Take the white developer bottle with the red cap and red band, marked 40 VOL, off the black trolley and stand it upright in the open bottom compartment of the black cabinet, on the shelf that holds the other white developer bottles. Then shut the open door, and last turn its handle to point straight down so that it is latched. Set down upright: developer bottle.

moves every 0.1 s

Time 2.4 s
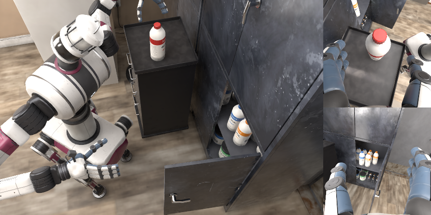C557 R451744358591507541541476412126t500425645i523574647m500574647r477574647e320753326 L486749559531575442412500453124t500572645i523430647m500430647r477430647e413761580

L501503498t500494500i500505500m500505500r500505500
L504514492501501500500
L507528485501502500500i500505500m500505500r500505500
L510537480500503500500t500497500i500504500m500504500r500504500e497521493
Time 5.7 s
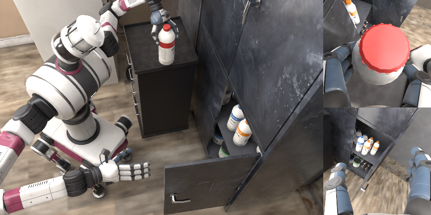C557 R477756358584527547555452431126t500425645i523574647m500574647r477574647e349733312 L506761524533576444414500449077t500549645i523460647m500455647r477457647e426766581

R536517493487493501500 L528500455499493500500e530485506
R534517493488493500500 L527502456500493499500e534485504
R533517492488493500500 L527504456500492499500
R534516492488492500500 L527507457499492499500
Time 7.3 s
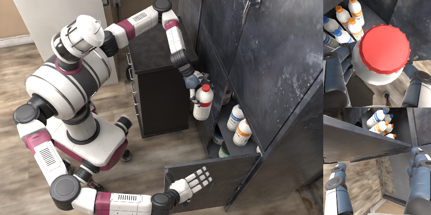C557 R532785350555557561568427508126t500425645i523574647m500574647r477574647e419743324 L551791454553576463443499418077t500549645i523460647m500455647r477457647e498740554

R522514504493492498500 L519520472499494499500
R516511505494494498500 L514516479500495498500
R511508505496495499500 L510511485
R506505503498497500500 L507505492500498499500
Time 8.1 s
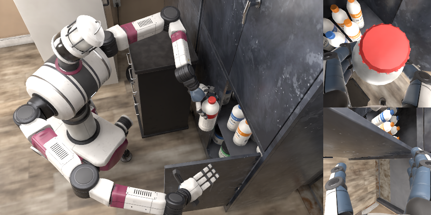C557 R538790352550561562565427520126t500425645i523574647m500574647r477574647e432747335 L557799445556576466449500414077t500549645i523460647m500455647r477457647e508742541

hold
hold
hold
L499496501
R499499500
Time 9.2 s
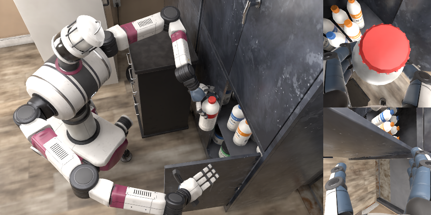C557 R538790352550561562565427520126t500425645i523574647m500574647r477574647e432746335 L558799445556576466449500414077t500549645i523460647m500455647r477457647e508742541

R500518500501500501500e501507489 L499515500501500501500e505506499
R501528499e501511482 L499523500e508514499
R501532498501500501500e501512479 L500527500501500501500e509519500
R499528499e501512479 L499525500500500501500e508521501
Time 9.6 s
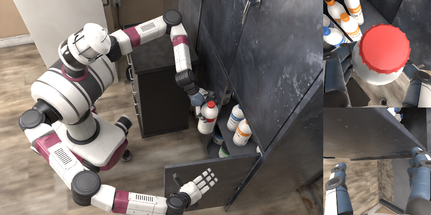C557 R539802352549561563566428519126t500425645i523574647m500574647r477574647e433751329 L558809445555577467448500414077t500549645i523460647m500455647r477457647e511747540

R499522500e500511480 L498520501e507521502
R499521500500500500500e501512481 L499518501e507521502
R499520500e501512482 L499517500e507522502
R499518500e501511483 L499516500e506523502
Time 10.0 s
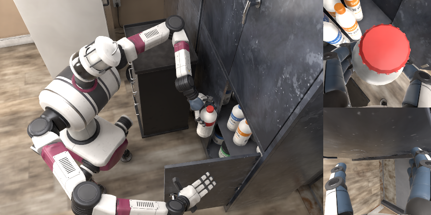C557 R538812352549561563567428519126t500425645i523574647m500574647r477574647e433756321 L558819445554577467449500414077t500549645i523460647m500455647r477457647e514757541

R499515501e501510484 L498514500e505522503
R499515500e501510485 L499514501500500499500e505522503
R499514500499500499500e501509486 L499513500499500499500e504522503
R499510500e500506487 L499509500499500499500e503520504
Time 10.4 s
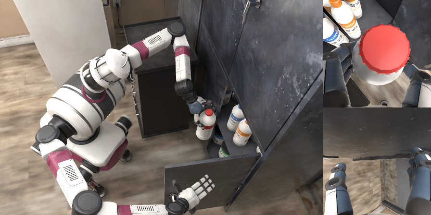C557 R538819352549561562566428519126t500425645i523574647m500574647r477574647e433760314 L557827445555577467449500414077t500549645i523460647m500455647r477457647e516766542

R499502501499499498500e500502490 L499502500499500498500e502516504
R499497500e499498495 L499497501e500507501
Re499496500 L499494500
hold
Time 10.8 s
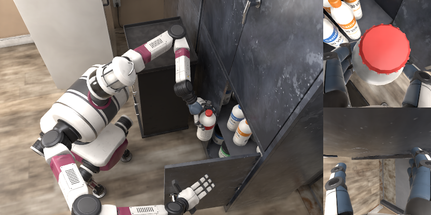C557 R538819352550561562565426520126t500425645i523574647m500574647r477574647e433760312 L558827445556575466449500414077t500549645i523460647m500455647r477457647e517770543

R499502500
hold
L500498500
L507501497499499500500
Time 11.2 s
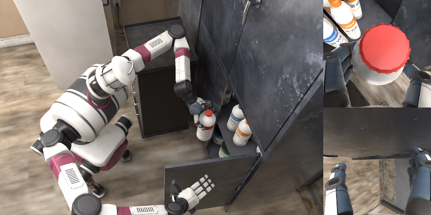C557 R538819352549561562565427520126t500425645i523574647m500574647r477574647e433760312 L558827445556576466449500414077t500549645i523460647m500455647r477457647e517770543

L519507491500498500500
L531513485500496500500
L538515480500495499500
L541516478500495499500
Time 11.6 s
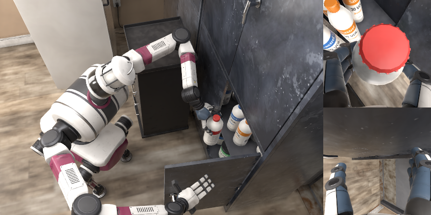C557 R538819352549561562565427520126t500425645i523574647m500574647r477574647e433760312 L570833439558576469453500412077t500549645i523460647m500455647r477457647e524769533

L542518476500495500500
L542518476500495500500
L541517475500495499500
L541516476500495499500
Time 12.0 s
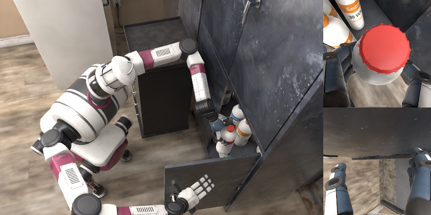C557 R538819352549561562565427520126t500425645i523574647m500574647r477574647e433760312 L588842429560576474459500409077t500549645i523460647m500455647r477457647e532771517

L541516476499495499500
L542516477499494499500
L543516479500494499500
L541514483
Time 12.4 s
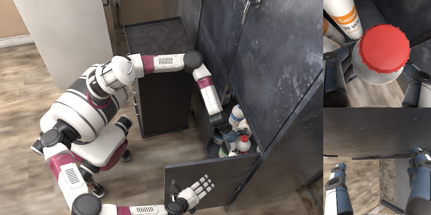C557 R538819352549561562565427520126t500425645i523574647m500574647r477574647e433760312 L606850419562576478467500406077t500549645i523460647m500455647r477457647e537776498

L537512487
L531509493
L524508497
L517507500
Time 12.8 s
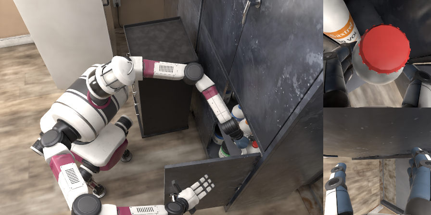C557 R538819352549561562565427520126t500425645i523574647m500574647r477574647e433760312 L619856416562576479468500405077t500549645i523460647m500455647r477457647e537781485

L510507500
L505506501
L501507501
L500503501
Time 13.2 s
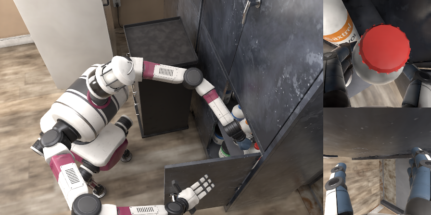C557 R538819352549561562565427520126t500425645i523574647m500574647r477574647e433760312 L623861416562575479467500405077t500549645i523460647m500455647r477457647e536785481

L499499500
hold
hold
L499497500
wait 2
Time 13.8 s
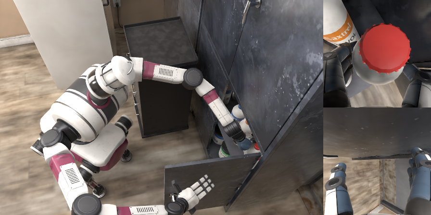C557 R538819352549561562565427520126t500425645i523574647m500574647r477574647e433760312 L623861415562575479468500405077t500549645i523460647m500455647r477457647e536785481

hold
L500500500t500474497i500514498m500516498r500516498
Lt500491500i500505500m500505500r500505500
Lt500501500i500499500m500499500r500499500
L499499500t500502500i500498500m500498500r500498500
Lt500503500i500497500m500497500r500497500
Lt500504500i500496500m500496500r500496500
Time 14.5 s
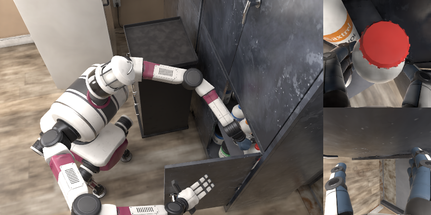C557 R538819352549561562565427520126t500425645i523574647m500574647r477574647e433760312 L623861415562575479468500405082t500552645i523457647m500453647r477455647e536785480

Lt500509500i500485500m500490500r500489500
Lt500506500m500492500
Lt500503500i500491499
Li500498499
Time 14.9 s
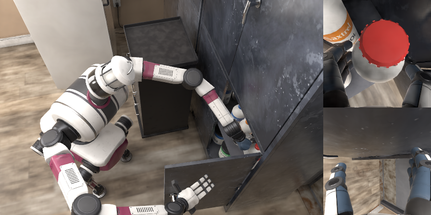C557 R538819352549561562565427520126t500425645i523574647m500574647r477574647e433760312 L623861415562575479468500405097t500558645i523443647m500444647r477444647e536785480

hold
hold
L499500501t500503500i500497500m500497500r500497500
L489499504t500507500i500494500m500493500r500493500
L477498506i500494500m500494500
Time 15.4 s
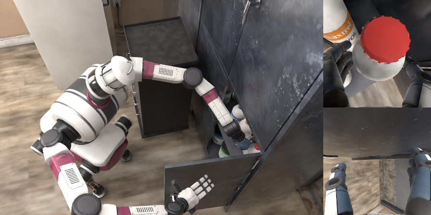C557 R538819352549561562565427520126t500425645i523574647m500574647r477574647e433760312 L621861416562575479468500405102t500560645i523441647m500441647r477441647e536784482

L463495507
L452492507
L447488503e499493532
L447487498t500503500i500497500m500497500r500497500e497505528
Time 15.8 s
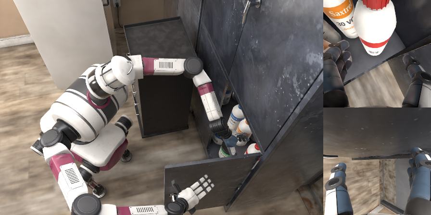C557 R538819352549561562565427520126t500425645i523574647m500574647r477574647e433760312 L603858418563575479468500405110t500564645i523437646m500437647r477437647e537779496

L456487494t500511500i500489500m500489500r500489500e496513520
L467489493e497515511
L482493495e498510506
L493498498
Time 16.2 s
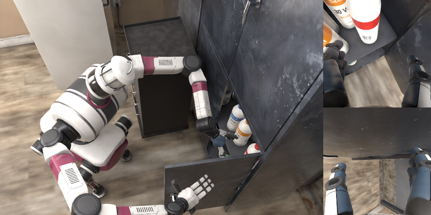C557 R538819352549561562565427520126t500425645i523574647m500574647r477574647e433760312 L588853416563575479468500405126t500575645i523426646m500426647r477426647e535784502

hold
hold
hold
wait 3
L500501500
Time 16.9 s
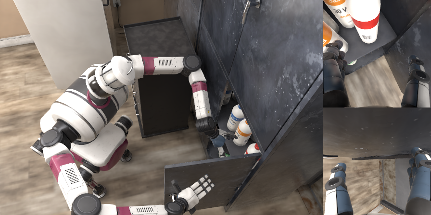C557 R538819352549561562565427520126t500425645i523574647m500574647r477574647e433760312 L588853416562575479468500405126t500576645i523426646m500426647r477426647e535784502

hold
hold
hold
L491503506504501500500
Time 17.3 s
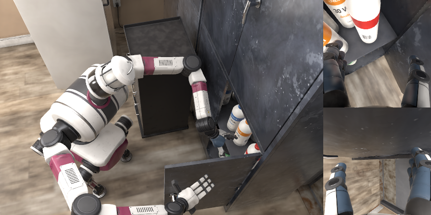C557 R538819352549561562565427520126t500425645i523574647m500574647r477574647e433760312 L588853416562575479468500405126t500576645i523426646m500426647r477426647e535784502

L481507512509504499500
L473511518513506498500
L468513521515507498500
L466515524516507499500
